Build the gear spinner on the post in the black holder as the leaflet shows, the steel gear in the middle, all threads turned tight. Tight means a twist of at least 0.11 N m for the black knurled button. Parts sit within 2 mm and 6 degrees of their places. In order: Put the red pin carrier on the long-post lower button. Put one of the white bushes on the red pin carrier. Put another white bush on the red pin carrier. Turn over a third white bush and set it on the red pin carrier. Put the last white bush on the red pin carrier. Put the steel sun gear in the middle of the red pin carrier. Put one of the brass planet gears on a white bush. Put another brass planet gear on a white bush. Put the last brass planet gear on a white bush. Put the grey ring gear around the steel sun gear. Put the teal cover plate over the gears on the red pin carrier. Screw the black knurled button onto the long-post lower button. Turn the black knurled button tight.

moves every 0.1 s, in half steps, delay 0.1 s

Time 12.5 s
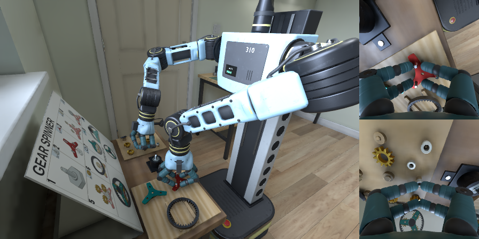C527 R465604393480597484562500421002t519491610i519510610m481506607r481494607e476527475 L504606353500600500600500499012t519509611i519482610m481482610r481511611e560511320

Li500502499r500493498
Lt500498498m500502499r500497498
Lt500496497i500505497m500505497r500495496
Lt500495495i500507495m500507495r500493494
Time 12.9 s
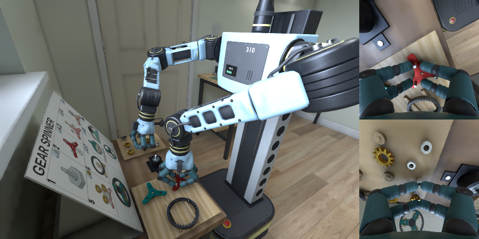C527 R465604393480597484562500421002t519491610i519510610m481506607r481494607e476527475 L504606353500600500600500499012t519509611i519481610m481482610r481511611e560511320

Lt500493495i500509495m500508495r500491494
Lr500491494
Lm500508495
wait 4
R498502500
hold
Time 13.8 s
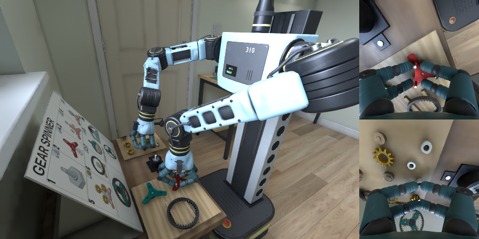C527 R465604393480597484562500421002t519491610i519510610m481506607r481494607e476527475 L504606353500600500600500499011t519509610i519482610m481482610r481511610e560511320

hold
hold
R500492500 L498494500
R500478502 L498482500
R494452510 L496456500
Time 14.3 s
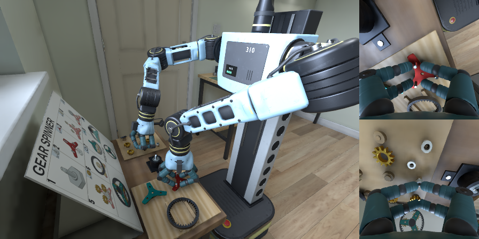C527 R465604393480597484562500421002t519491610i519510610m481506607r481494607e476527475 L504606353500600500600500499011t519509610i519482610m481482610r481511610e560511320

R488432526 L492430504500504500500e508462498
R469436562 L468428520500520500500
R451454597 L438438539502540502500
R435472621e507472608 L411460555502556502500
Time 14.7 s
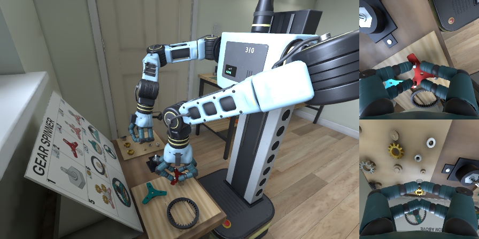C527 R463596396480597484562500421002t519491610i519510610m481506607r481494607e476523479 L502599353500600500600500496011t519509610i519481610m481482610r481510610e561506320

R431482627e515480610 L397478563502564502500
R441488611e517482590 L409490559502558504500
R457492586 L429496547502546504500
R475494554 L456498530502530504500
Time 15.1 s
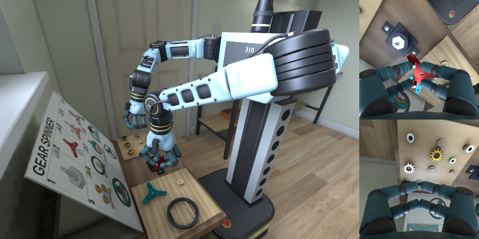C527 R453592414480596483562499421002t519491610i519510610m481506607r481494607e477520496 L488594362500600501594501467011t519509610i519481610m481482610r481510610e551508328

hold
hold
hold
hold
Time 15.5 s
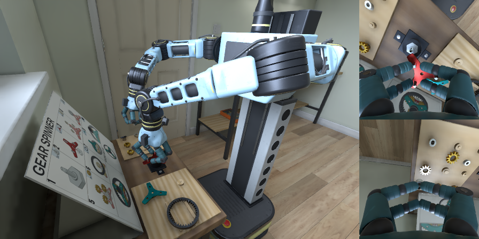C527 R450591421480597484562499421002t519491610i519510610m481506607r481494607e479519502 L483594365499600502589502455011t519509610i519481610m481482610r481510610e547510333

hold
hold
hold
hold
R504498498 L502500498
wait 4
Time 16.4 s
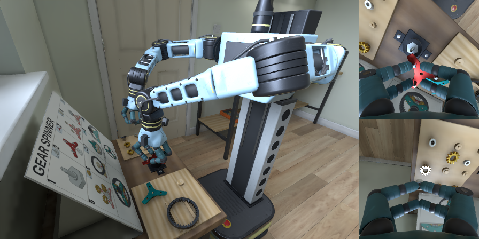C527 R450591421480597484562500421002t519491610i519510610m481506607r481494607e479519502 L482594365498600502589502455011t519509610i519481610m481482610r481510610e547510333

L502500512
L502502526502500502500
L502504540502500504500
L500506546504500506500
L501506548
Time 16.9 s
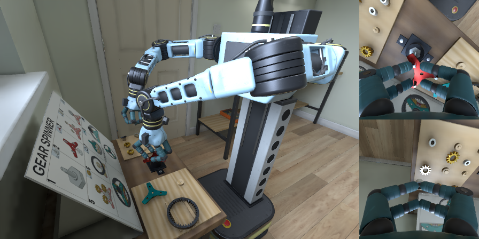C527 R450591421480597484562500421002t519491610i519510610m481506607r481494607e479519501 L482594369498600503589503455011t519509610i519481610m481482610r481510610e546510333

L500508544504500504500
L502512532
L502514518
L502514508
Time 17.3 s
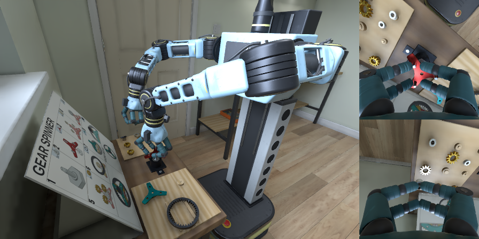C527 R450591421480597484562500421002t519491610i519510610m481506607r481494607e479519501 L482596375496600504589506455011t519509610i519481610m481482610r481510610e545511335

L502512502
L502512500e496504506
L504514500
L504516500
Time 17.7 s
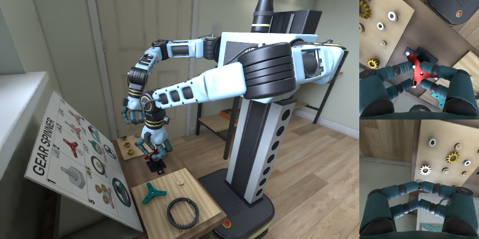C527 R450591421480597484562500421002t519491610i519510610m481506607r481494607e479519501 L482598376496600505589506455011t519509610i519481610m481482610r481510610e544513336

L502518500
L502518498
Rt500504497i500492493 L502516498
hold
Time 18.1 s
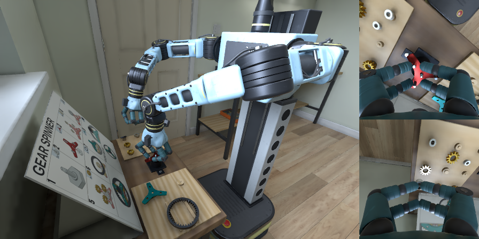C527 R450591421480597484562500421002t519491610i519510610m481506607r481494607e479518501 L482601376496600505589506455011t519508610i519481611m481481610r481510610e544514337

hold
hold
hold
Lt500495496i500509494r500493495
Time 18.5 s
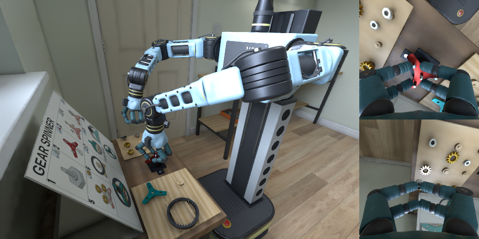C527 R450591421480597484562500421002t519491610i519509608m481506607r481494607e479518501 L482602376496600505589506455011t519508610i519481611m481481610r481510610e544514337

Lt500499497i500506495m500506496r500497496
Rt500505497i500493496 Lt500508499i500501498m500500498r500506499
Lt500512499i500497499m500496499r500512499
L504500498t500513500i500495500r500512500
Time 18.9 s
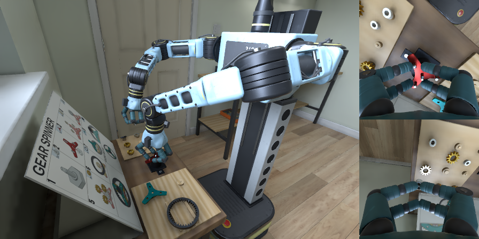C527 R450591421480597484562500421002t519491610i519509608m481506607r481494607e479518501 L482602376495600505589506455015t519512609i519482609m481482609r481513609e544514337

Lm500496500
Li500498500
Lt500501500r500501500
L502496500
L502484500
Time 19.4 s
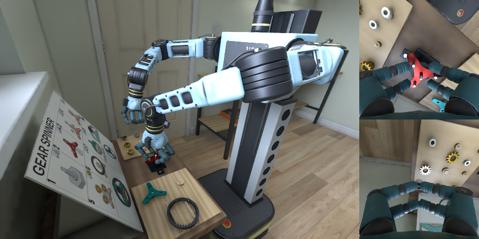C527 R450591421480597484562500421002t519491610i519509608m481506607r481494607e479518501 L482602376496600505589506455029t519523609i519477609m481477609r481523609e544514337

L502468500
L502448500
R504498498500498500500 L504434496
R512498486500490500500t500506495i500494496 L514428474e524456474
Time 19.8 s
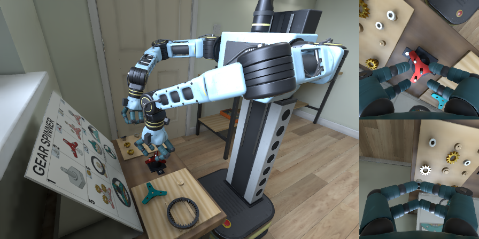C527 R450591421480597484562500421002t519491610i519509608m481506607r481494607e479518501 L482597376495600505589506455029t519523609i519477609m481477609r481523609e544513336

R524498468500480500500 L525432448
R539496440500466500500 L539450416
R555496413500452500500 L551472391
R569496395500440500500 L559488375e577490429
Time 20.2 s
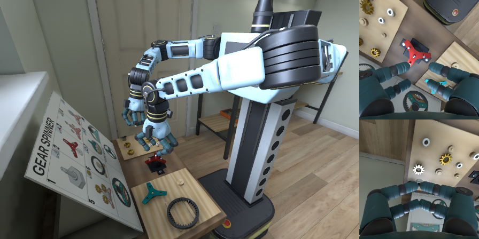C527 R453591415482597482570500429002t519491609i519510609m481506607r481494607e478519499 L485588368495600505589507455029t519523609i519477609m481477609r481523609e549506331

R577498385500434498500 L561496369e581496433
R579496383500430498500 L563498369e585494439
R581496383500428498500 L563500369e587498445
R581496383500428498500 L563500369
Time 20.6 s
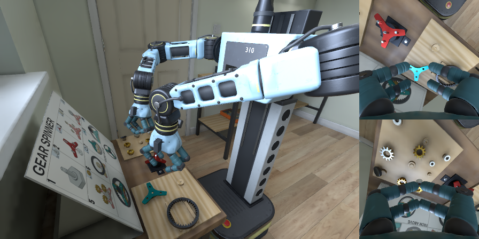C527 R464591398490597477590499456002t519492609i519510610m481506607r481494607e476520487 L494587348495600505589507455029t519523609i519477609m481477609r481523609e562505320

R583496383500428498500 L561500371
R583496385498430498500 L559500373
R579498393498434498500e519508396 L557500381
R563508417498448500500t500504498i500492494 L547500401e556504481
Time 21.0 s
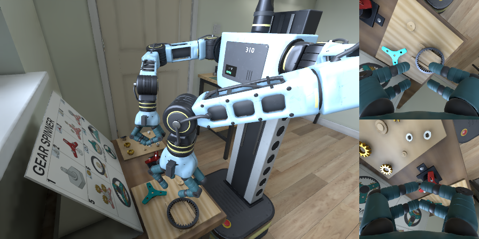C527 R478591378501597476600498498002t519492609i519510610m481506607r481494607e477522466 L504587326495600505589507455029t519523609i519477609m481477609r481523609e578506311

R543516444498462500500 L537498428
R524516470 L522498456
hold
hold
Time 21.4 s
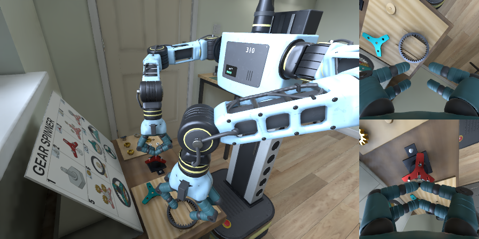C527 R484593370505597476599498514002t519491609i519510610m481506607r481494607e479523459 L509587317495600505589507455029t519523609i519477609m481477609r481523609e583506310

hold
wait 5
R500500504 L500498504
R500500506 L500498506
hold
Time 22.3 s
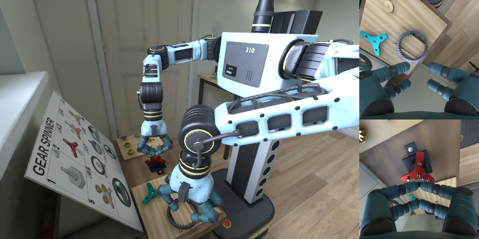C527 R484593370506597476599498514002t519491609i519510610m481506607r481494607e479523458 L509587316495600505589506455029t519523609i519477609m481477609r481523609e584506310

hold
R500498504 L500498504
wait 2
R500502504
R500504506500500498500
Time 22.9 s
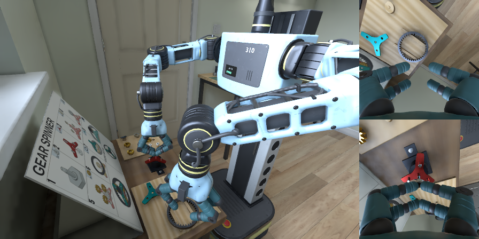C527 R484593371506597476599498514002t519491609i519510610m481506607r481494607e479524459 L509587317495600505589506455029t519523609i519477609m481477609r481523609e583506310

R500508506
R500510506
R500510504
R500512502
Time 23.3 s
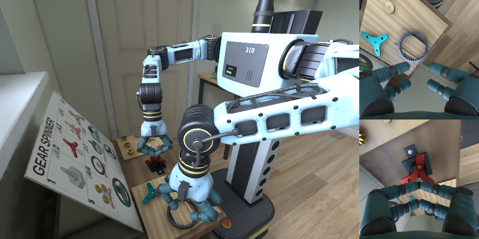C527 R484594371506597476599497514002t519491609i519510610m481506607r481494607e479524459 L509587317495600505589506455029t519523609i519477609m481477609r481523609e583506310

R500512502
R502516502
R502516502
R502516502
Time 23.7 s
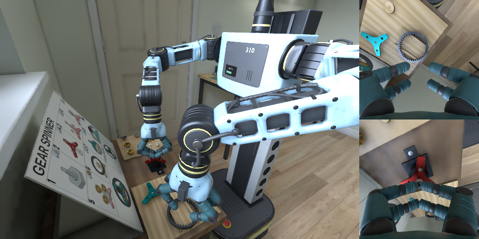C527 R484596371506597476599497514002t519491609i519510610m481506607r481494607e479525459 L509587317495600505589506455029t519523609i519477609m481477609r481523609e583506310

hold
hold
hold
hold
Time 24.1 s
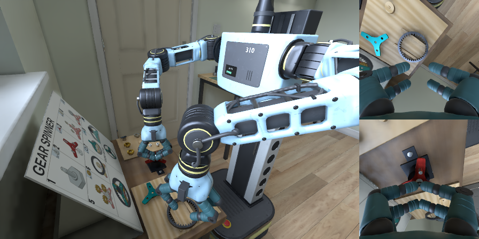C527 R484598371506597476599497514002t519491609i519510610m481506607r481494607e479526459 L509587317495600505589506455029t519523609i519477609m481477609r481523609e583506310

Rt500503498i500494495m500497498r500503498
Rt500501499i500498498m500499499r500501499
Rt500499500i500501500m500501500r500499500
Rt500497500i500504500m500503500r500497500
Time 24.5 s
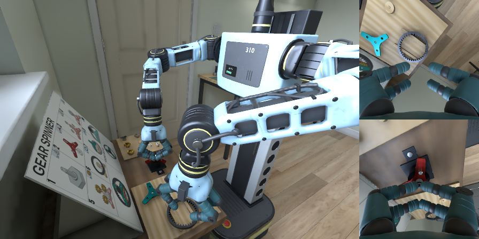C527 R484599371506597476599497514003t519491609i519510609m481507608r481493608e479526459 L509587317495600505589506455029t519523609i519477609m481477609r481523609e583506310

Rt500494500i500506500m500505500r500495500
Rt500494500m500507501r500493501
Rm500506501r500494501
hold
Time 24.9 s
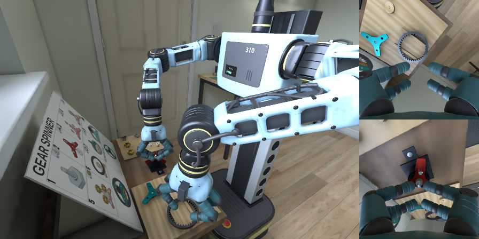C527 R484599371506597476599497514014t519485609i519515609m481512608r481488608e479526459 L509587317495600505589506455029t519523609i519477609m481477609r481523609e583506310

Rm500502501r500497501
R500486504
R500472508500502500500
R498466528500514502500m500501500
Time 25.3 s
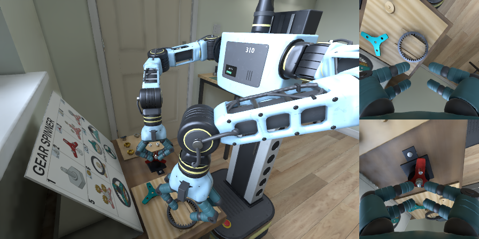C527 R484598371506597476599497514015t519484609i519516609m481515609r481485609e479526459 L509587317495600505589506455029t519523609i519477609m481477609r481523609e583506310

R495470554500530502500
R489484588500548502500
R487500612498560502500
R485512624498566504500
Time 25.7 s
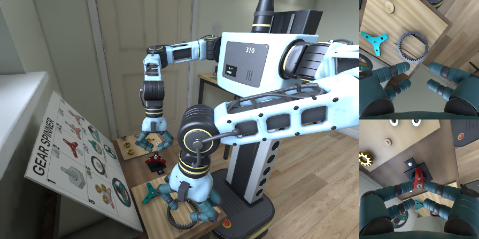C527 R482594379501597475600498498015t519484609i519516609m481516609r481484609e477523466 L509587317495600505589506455029t519523609i519477609m481477609r481523609e583506310

R487522620498564504500e495498600
R491532592500550502500e499500572
R495536560500532500500e502508542
R498530530
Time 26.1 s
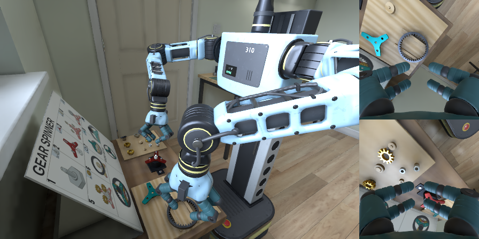C527 R480597396491596475595500467015t519484609i519516609m481516609r481484609e476523482 L509587317495600505589506455029t519523609i519477609m481477609r481523609e583506310

R500518514
hold
hold
hold
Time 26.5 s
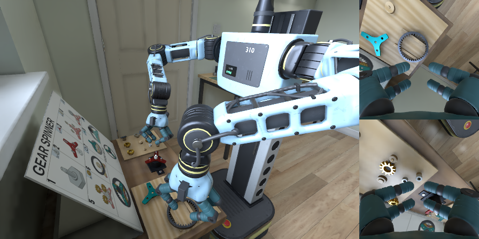C527 R480600398491597476593500463015t519484609i519516609m481516609r481484609e476524484 L509587317495600505589506455029t519523609i519477609m481477609r481523609e583506310

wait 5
R502500500
hold
hold
hold
R500506500
R500512500
R500518500
R502518502
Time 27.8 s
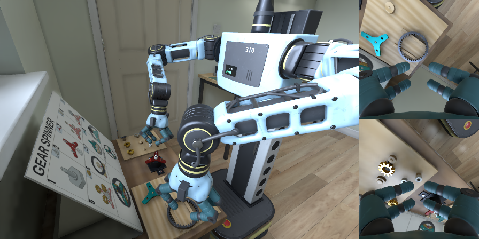C527 R480602398491597476593500463015t519484609i519516609m481516609r481484609e476525484 L509587317495600505589506455029t519523609i519477609m481477609r481523609e583506310

R502512502
hold
hold
hold
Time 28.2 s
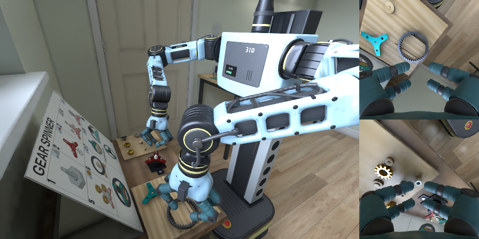C527 R480604398491597476593500463015t519484609i519516609m481516609r481484609e476526483 L509587317495600505589506455029t519523609i519477609m481477609r481523609e583506310

hold
Rt500505500i500495500m500495500r500505500
hold
Rt500505500i500495500m500495500r500505500
Rt500505500i500495500m500495500r500505500
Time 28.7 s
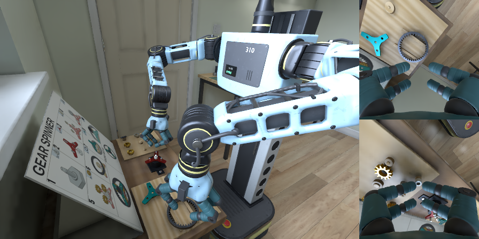C527 R480604398491597476593500463007t519489609i519512609m481512609r481488609e476526483 L509587317495600505589506455029t519523609i519477609m481477609r481523609e583506310

Rt500505500i500495500m500495500r500505500
Rt500500499i500495500m500495500r500505500
Rt500501499i500499499m500500499r500501500
Rt500503498i500496497m500498498r500502498
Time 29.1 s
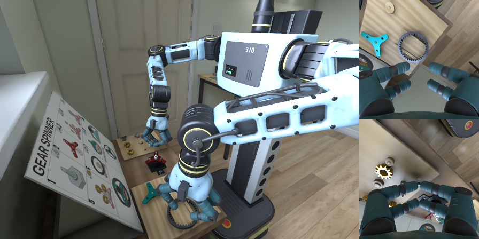C527 R480604398491597476593500463002t519490610i519509610m481507609r481493610e476526483 L509587317495600505589506455029t519523609i519477609m481477609r481523609e583506310

Rt500505496i500495495m500496496r500504495
Rt500506496i500493495m500495496r500505495
hold
Rt500505497i500493495
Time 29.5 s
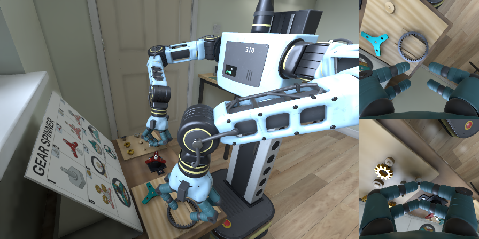C527 R480604398491597476593500463002t519491609i519509610m481506607r481494607e476526483 L509587317495600505589506455029t519523609i519477609m481477609r481523609e583506310

hold
R500498502
R500490502
R500474500
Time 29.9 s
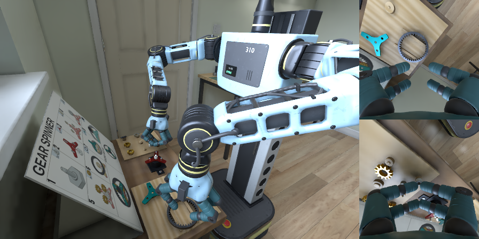C527 R480604398491597476593500463002t519491609i519509610m481506607r481494607e476526483 L509587317495600505589506455029t519523609i519477609m481477609r481523609e583506310

R502452500
R498438484500510500500
R492436456500524500500
R485450424502540500500
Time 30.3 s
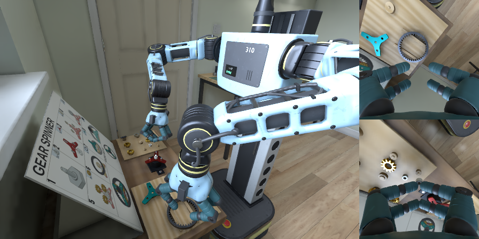C527 R480597397490597476592500461002t519491609i519509610m481506607r481494607e476523484 L509587317495600505589506455029t519523609i519477609m481477609r481523609e583506310

R479468396502552498500
R477484382500560498500
R479492378500564498500e529508362
R483502394498556500500e533508380
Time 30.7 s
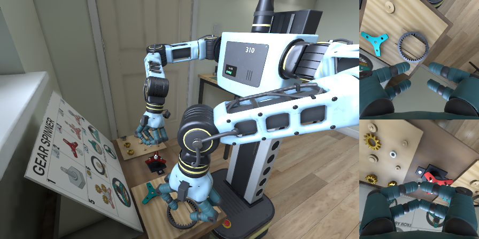C527 R476592382486597481579499438002t519491609i519509610m481506607r481494607e476523470 L509587317495600505589506455029t519523609i519477609m481477609r481523609e583506310

R489512422498542500500
R494518454498526502500
hold
hold
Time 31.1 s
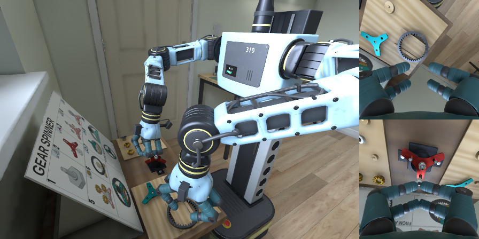C527 R474594370482597485563499423002t519491609i519509610m481506607r481494607e481524454 L509587317495600505589506455029t519523609i519477609m481477609r481523609e583506310

hold
hold
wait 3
R500504502500500498500
R502508502502500496500
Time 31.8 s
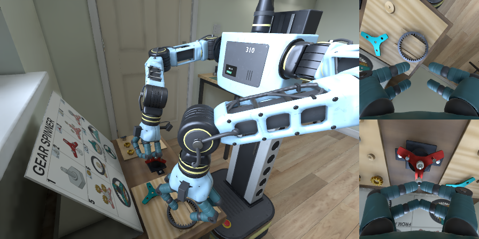C527 R474595369481597484562499422002t519491609i519509610m481506607r481494607e481525453 L509587317495600505589506455029t519523609i519477609m481477609r481523609e583506310

R502510500
R502510500
R500510502
R500510502
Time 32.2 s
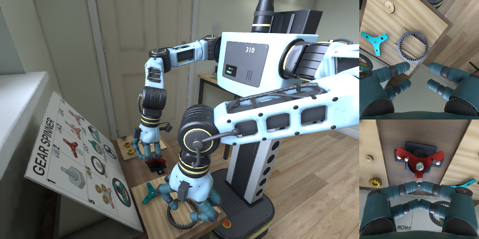C527 R474596369483597485562499422002t519491609i519509610m481506607r481494607e482526452 L509587317495600505589506455029t519523609i519477609m481477609r481523609e583506310

R500512502
R500514502
hold
Ri500492494
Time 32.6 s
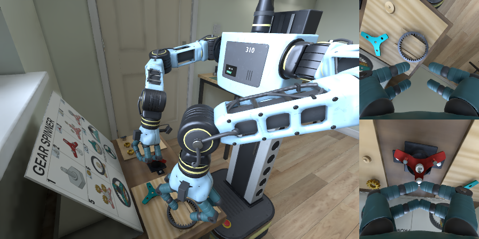C527 R474598369483597485562499422002t519491609i519509610m481506607r481494607e482527452 L509587317495600505589506455029t519523609i519477609m481477609r481523609e583506310

hold
hold
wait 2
Rt500504498i500493495m500497498r500503498
Rt500502499i500497498m500499499r500501499
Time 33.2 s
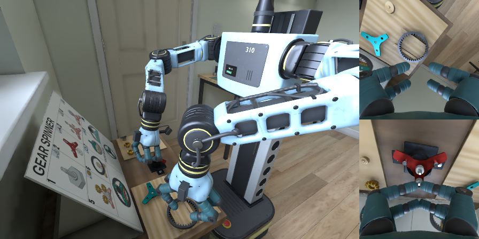C527 R474599369483597485562499422002t519491609i519509610m481506607r481494607e482527452 L509587317495600505589506455029t519523609i519477609m481477609r481523609e583506310

Rt500499500i500501500m500501500r500499500
Rt500497500i500503500m500503500r500497500
Rt500495500i500505500m500505500r500495500
Rt500494500i500506500m500507501r500493501
